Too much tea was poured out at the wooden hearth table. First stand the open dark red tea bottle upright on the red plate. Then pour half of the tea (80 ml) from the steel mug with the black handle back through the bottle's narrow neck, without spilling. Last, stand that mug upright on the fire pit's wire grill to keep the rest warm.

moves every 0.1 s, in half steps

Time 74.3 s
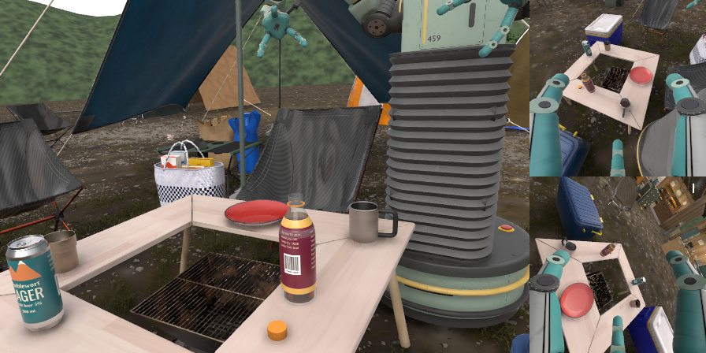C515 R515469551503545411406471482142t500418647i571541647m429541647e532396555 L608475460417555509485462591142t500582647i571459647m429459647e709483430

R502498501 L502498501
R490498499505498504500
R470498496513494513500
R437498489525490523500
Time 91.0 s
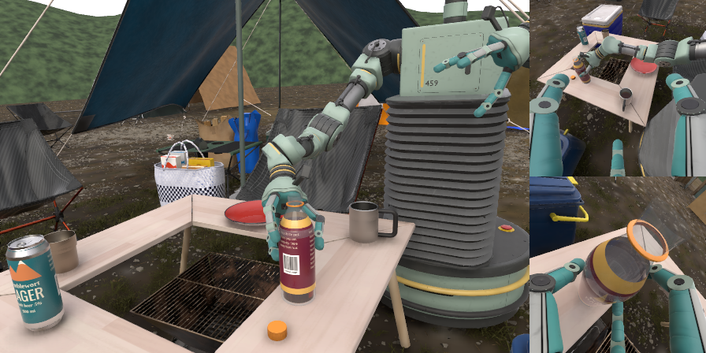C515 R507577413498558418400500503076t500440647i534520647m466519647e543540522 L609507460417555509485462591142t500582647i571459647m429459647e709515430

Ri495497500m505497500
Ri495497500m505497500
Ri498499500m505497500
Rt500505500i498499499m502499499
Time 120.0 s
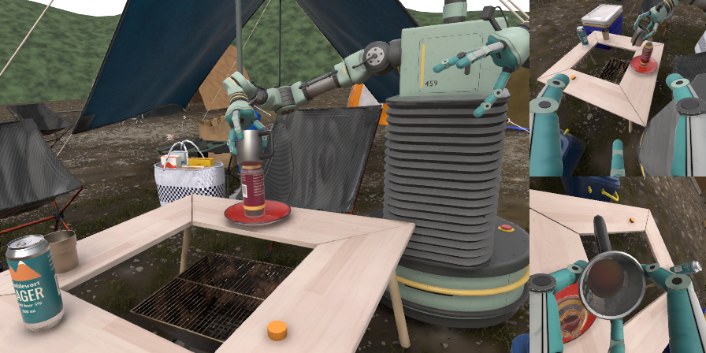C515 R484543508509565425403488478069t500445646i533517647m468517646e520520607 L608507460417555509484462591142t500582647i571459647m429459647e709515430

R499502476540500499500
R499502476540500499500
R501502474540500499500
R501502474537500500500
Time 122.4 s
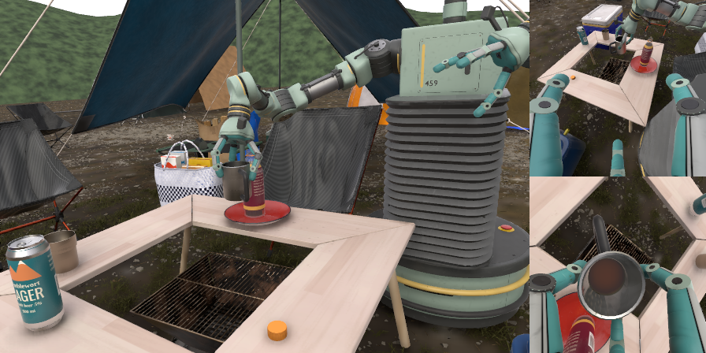C515 R476560480484590460407499536069t500445646i533516646m468516646e514522568 L608507460417555509485462591142t500582647i571459647m429459647e709515430

R484564445499546502500
R482572446499546502500
R484580447499546502500
R486584449499544502500
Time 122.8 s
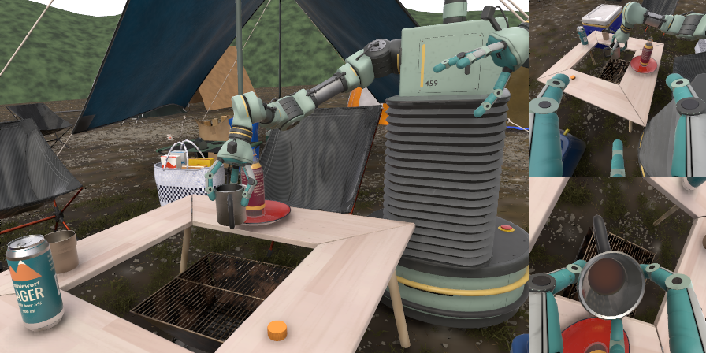C515 R473571472474590464418499557069t500445646i533516646m468516646e518527556 L608507460417555509485462591142t500582647i571459647m429459647e709515430

R488594456499536502500
R490606468500526500500
R496614483500514500500
R500616497
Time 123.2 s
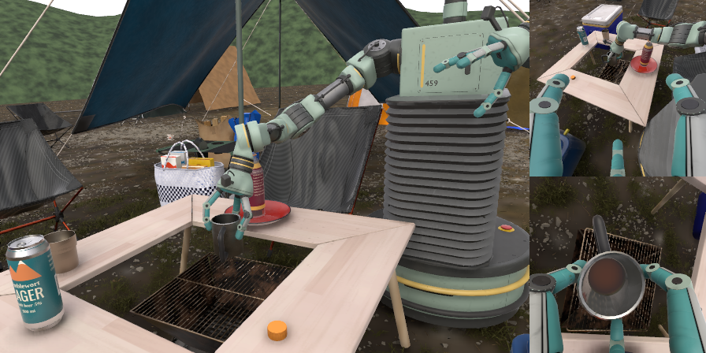C515 R470589466469590470429499570069t500445646i533516646m468516646e524533545 L608507460417555509485462591142t500582647i571459647m429459647e709515430

R508608506499502502500
R511600512
R514590514
R514582514
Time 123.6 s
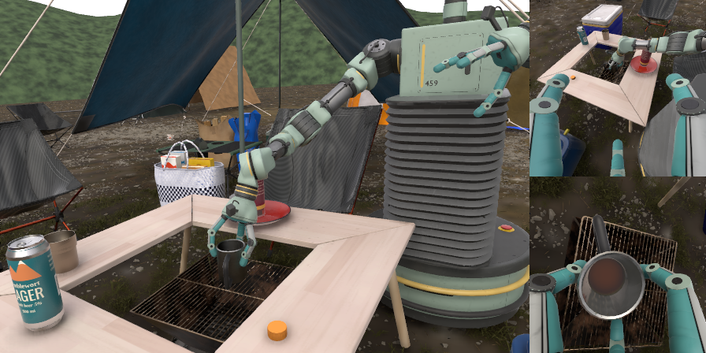C515 R472609467468590470430499571069t500445646i533516646m468516646e529539542 L608507460417555509485462591142t500582647i571459647m429459647e709515430

R514570514
R514560512
R512548510
R511540509
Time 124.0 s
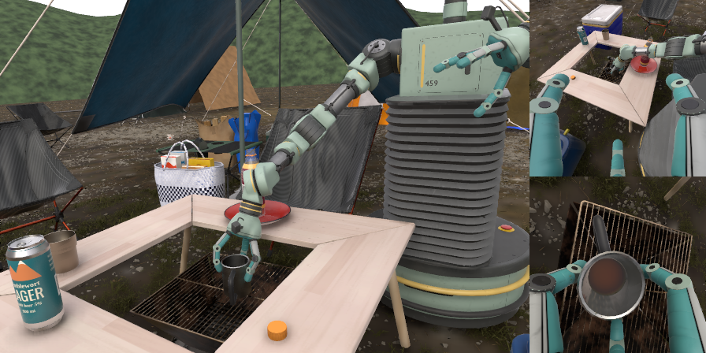C515 R474619469468590470430499571069t500445646i533516646m468516646e533542539 L608507460417555509485462591142t500582647i571459647m429459647e709515430

R509526508
hold
hold
hold
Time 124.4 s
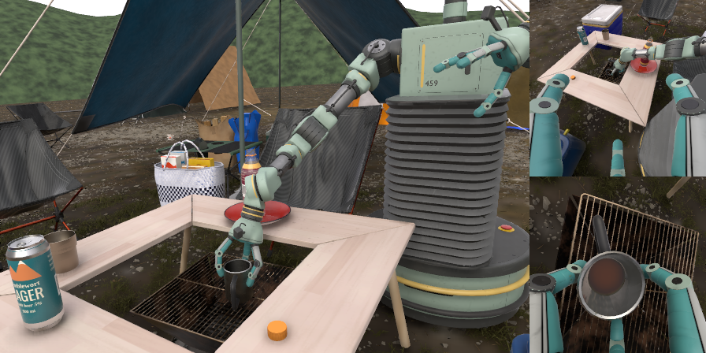C515 R475623469468590470430499571069t500445646i533516646m468516646e534543538 L608507460417555509485462591142t500582647i571459647m429459647e709515430

hold
R502496501
R502500501
R502504501
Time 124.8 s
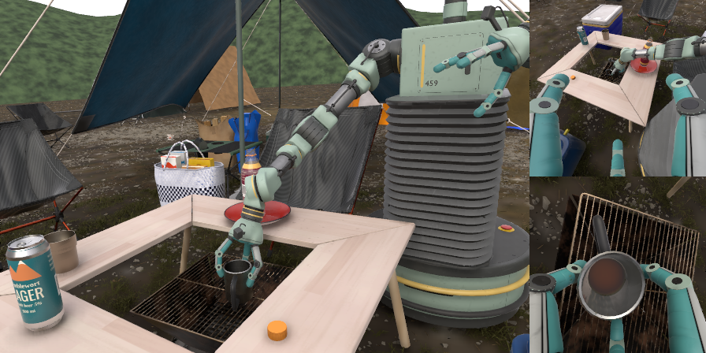C515 R475624469468590470430499571069t500445646i533516646m468516646e535543538 L608507460417555509485462591142t500582647i571459647m429459647e709515430

R502506501
R502506501
R502506501
R502506501
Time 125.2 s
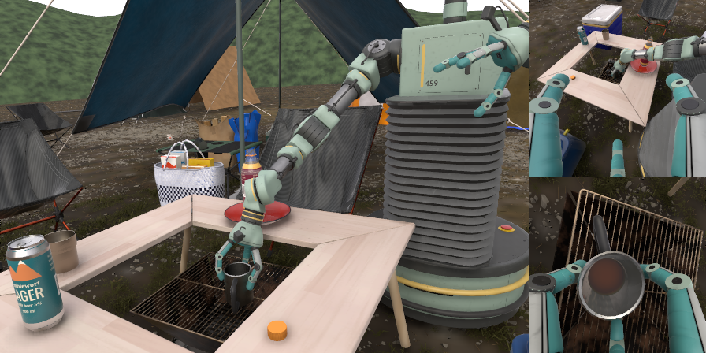C515 R474626469468590470430499571069t500445646i533516646m468516646e535543536 L608507460417555509485462591142t500582647i571459647m429459647e709515430

R502506501
R503494503
hold
hold
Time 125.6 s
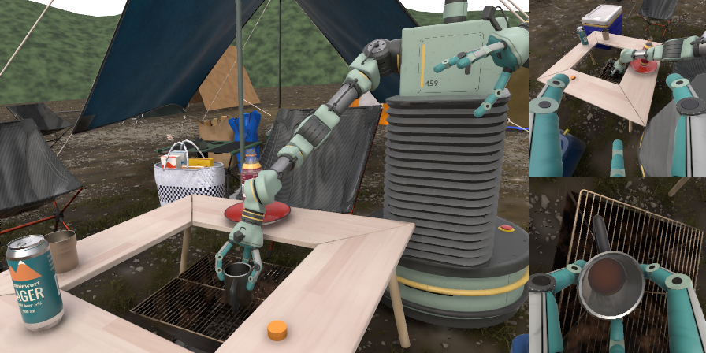C515 R474626469468590470430499571069t500445646i533516646m468516646e536542535 L608507460417555509485462591142t500582647i571459647m429459647e709515430

hold
hold
hold
R502496501t500521498i488490496m513489496
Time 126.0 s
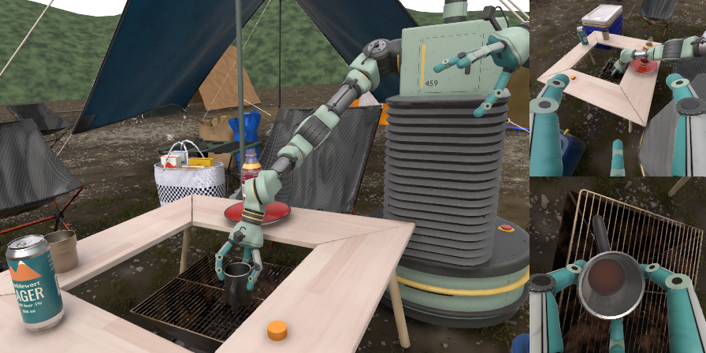C515 R474626469468590470430499571069t500445646i533516646m468516646e536543535 L609507460417555509485462591142t500582647i571459647m429459647e709515430

Rt500509499i495494498m505494498
Rt500499500i501500500m499500500
Rt500498500i501500500m498500500
Rt500497500i502501500m497501500
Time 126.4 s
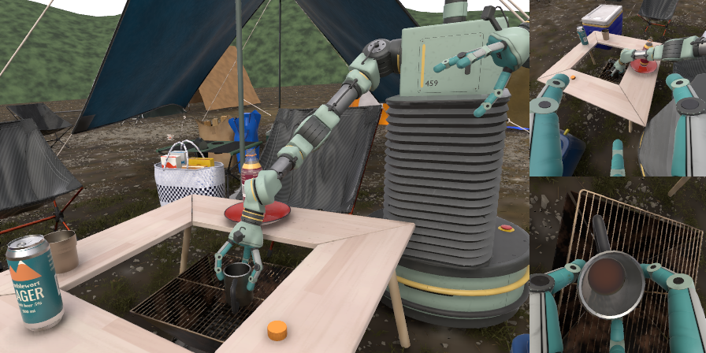C515 R474626469468590470430499571073t500442646i535517646m467517646e536542535 L609507460417555509485462591142t500582647i571459647m429459647e709515430

Rt500497500i503501500m496501500
Rt500491500i514509500m486508500
Rt500485500i522515500m478514500
Rt500486501i522515500m477515500
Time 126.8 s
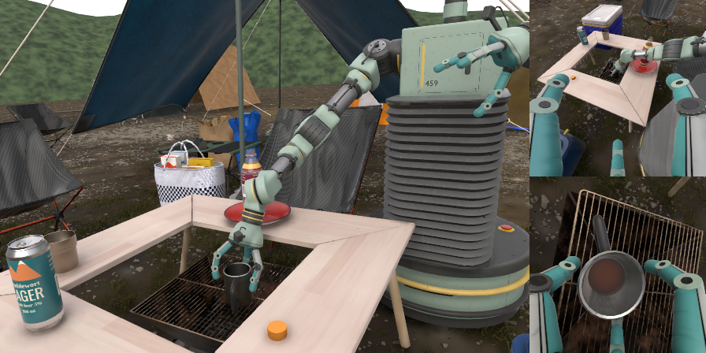C515 R474626469468590470430499571105t500431646i550527647m451526647e536543535 L609507460417555509485462591142t500582647i571459647m429459647e709515430

Rt500493501
Rt500499500
Rt500504500
Rt500505500
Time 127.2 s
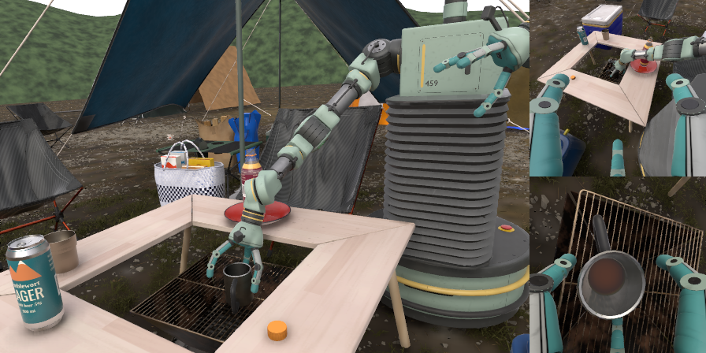C515 R474626469468590470430499571123t500429647i560534647m440534646e536543535 L609507460417555509485462591142t500582647i571459647m429459647e709515430

Ri500501500m500501500
hold
hold
hold
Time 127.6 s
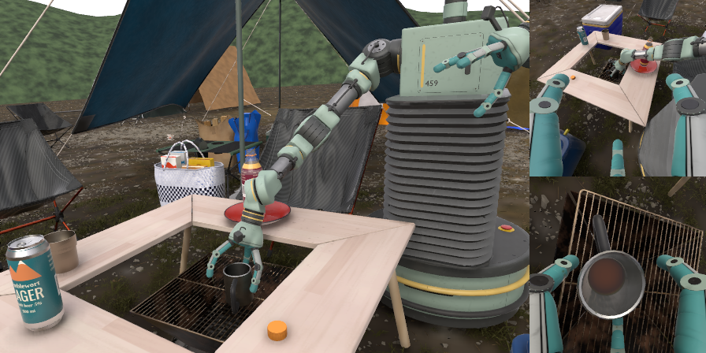C515 R474626469468590470430499571122t500431647i560534647m440534646e536543535 L609507460417555509485462591142t500582647i571459647m429459647e709515430

hold
hold
hold
R502494501
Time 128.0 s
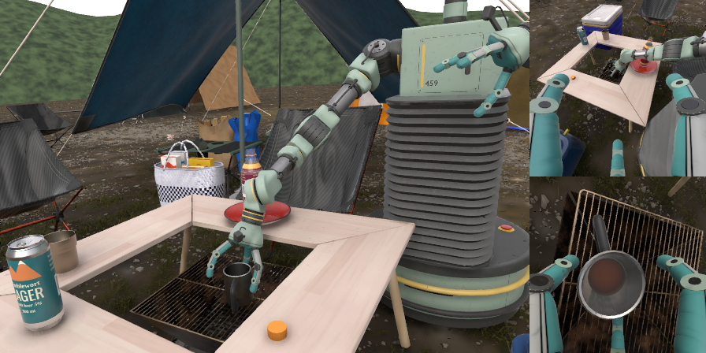C515 R474626469468590470430499571122t500431647i560534647m440534646e536543535 L609507460417555509485462591142t500582647i571459647m429459647e709515430

hold
hold
R503484503
R503468503
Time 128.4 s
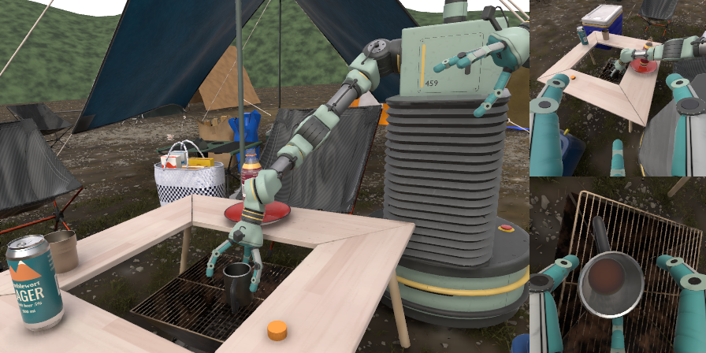C515 R474625469468590470430499571122t500431647i560534647m440534646e535543536 L609507460417555509485462591142t500582647i571459647m429459647e709515430

R502442501
R498418499
R494398492
R487382484
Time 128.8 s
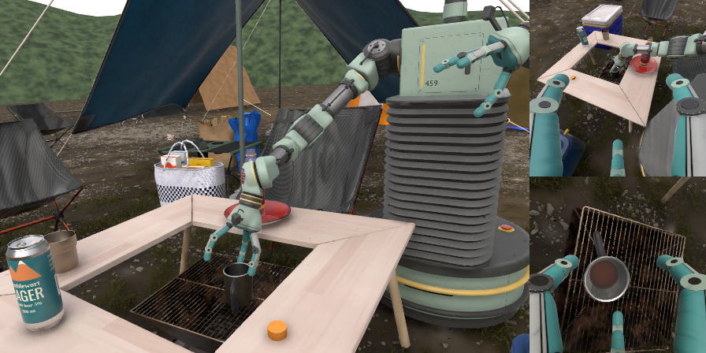C515 R474612469468590470430499571122t500431647i560534647m440534646e531542543 L609507460417555509485462591142t500582647i571459647m429459647e709515430

R487374484
R493370489
R506372508e466468529
R522376521e467472543
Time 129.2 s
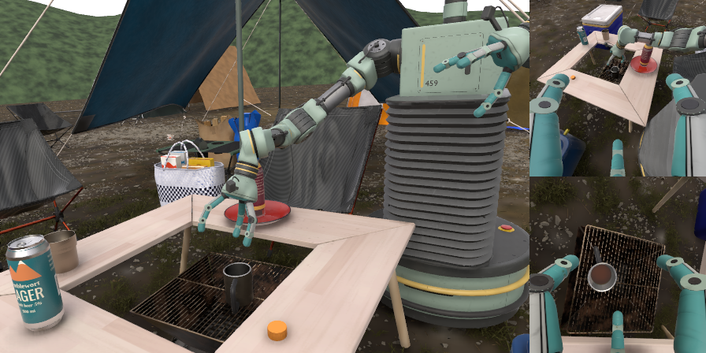C515 R473590467468590469430499571122t500431647i560534647m440534646e526537546 L609507460417555509485462591142t500582647i571459647m429459647e709515430

R534388537e468478557
R547402544
R545422543
R537440536
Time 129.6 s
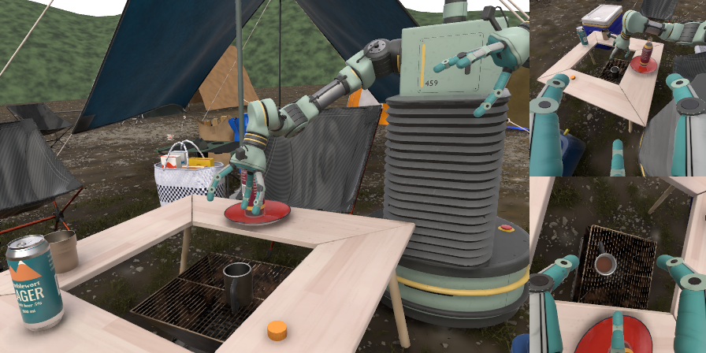C515 R480574474467589469430499571122t500431647i560534647m440534646e521534557 L609507460417555509485462591142t500582647i571459647m429459647e709515430

R526464525
hold
hold
R502496501
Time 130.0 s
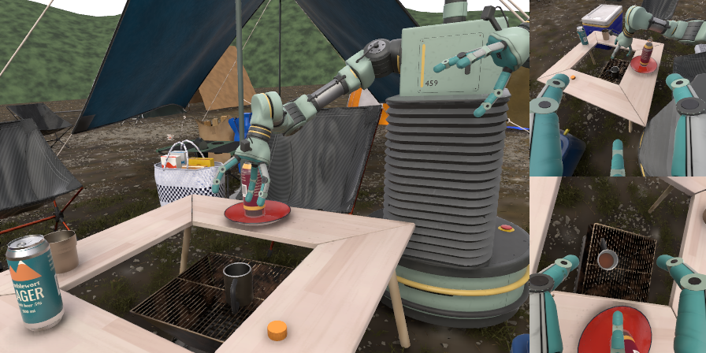C515 R482571476468590469430499571122t500431647i560534647m440534646e520533560 L608507460417555509485462591142t500582647i571459647m429459647e709515430

hold
hold
hold
hold
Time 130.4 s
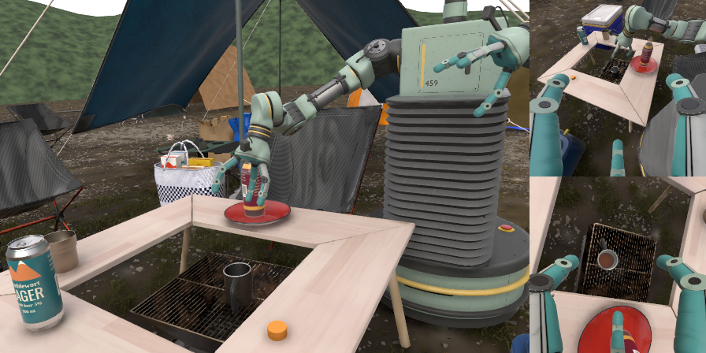C515 R482571476468590469430499571122t500431647i560534647m440534646e520533560 L608507460417555509485462591142t500582647i571459647m429459647e709515430

hold
hold
hold
hold
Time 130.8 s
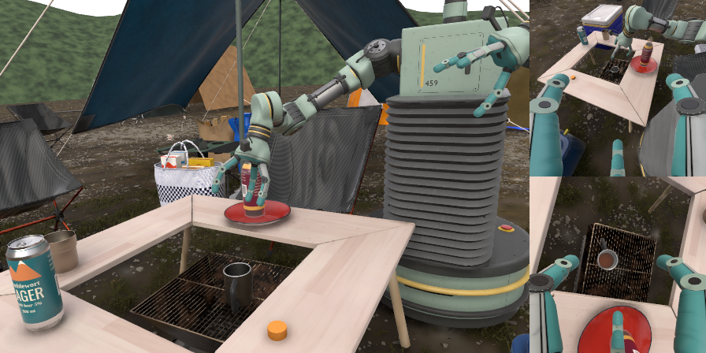C515 R482571476468590469430499571122t500431647i560534647m440534646e520533560 L608507460417555509485462591142t500582647i571459647m429459647e709515430

hold
hold
hold
hold
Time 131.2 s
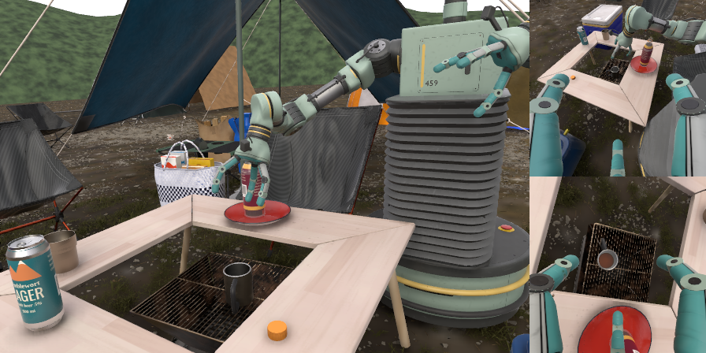C515 R482571476468590469430499571122t500431647i560534647m440534646e520533560 L608507460417555509485462591142t500582647i571459647m429459647e709515430

hold
hold
hold
hold
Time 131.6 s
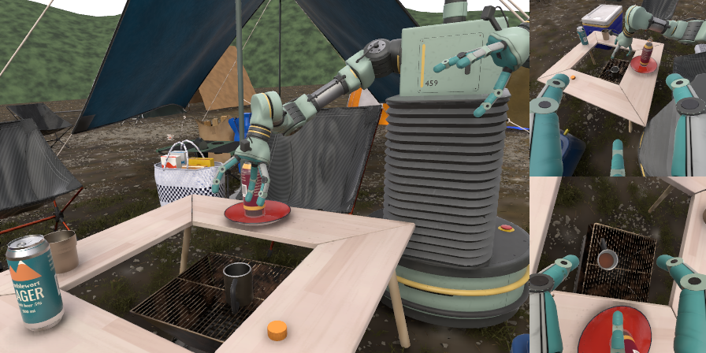C515 R482571476468590469430499571122t500431647i560534647m440534646e520533560 L608507460417555509485462591142t500582647i571459647m429459647e709515430

done
